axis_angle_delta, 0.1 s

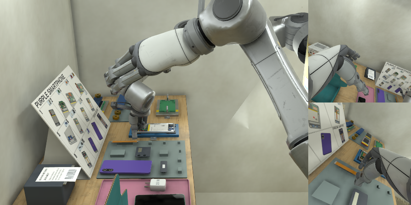R 664 -255 42, 12 -4 -99, -5 -100 3, 4, tips 17 36 122, 18 66 124, 7 47 80, -11 44 71. L 612 265 441, 33 -71 -62, -89 -45 5, 104, tips 9 10 133, 25 -112 135, 7 -113 135, -11 -113 131. Base. Camera 580 985 653, 1 -93 -36, -100 1 -4

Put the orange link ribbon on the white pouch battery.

right position: 0.8 -0.1 -1.2; thumb: 0.0 0.0 0.0; index: 0.0 0.0 0.0; middle: -0.1 0.0 0.0; ring: 0.0 0.0 0.1
left position: 0.0 0.0 0.0; rotation: 0.79 0.61 -0.02 0.1
base: 0.0 0.0 0.0
